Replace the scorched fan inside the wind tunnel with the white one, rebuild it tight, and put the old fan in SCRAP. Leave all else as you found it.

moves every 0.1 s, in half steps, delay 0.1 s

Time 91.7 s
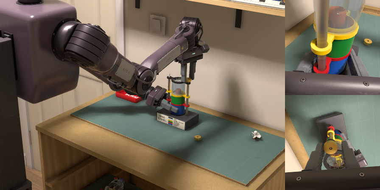C524 R548679685499600500417499444033e496649615 L542712692588531464462500407054e422644689

R499498497498532499500
R496498499500476500500
R496498499502426501500
R494498498500398500500
R493498495500390500500
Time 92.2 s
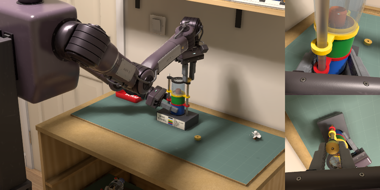C524 R549679685500600500424500435024e497648615 L542712692588531464463500407054e422644689

R493498495500390500500
R493498495499390502500
R493498495499388502500
R491498495499388502500e510480508
R491498495499390502500e512478508
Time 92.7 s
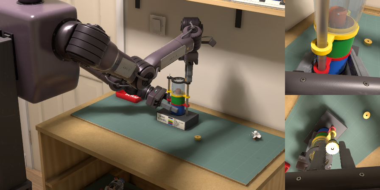C524 R549679685500600500518500402023e497645617 L542712692588531464462500407054e422644689

R493498495499388502500
R493498495499388502500
R494498494499390502500
R494498494499388502500
R494498494499390502510
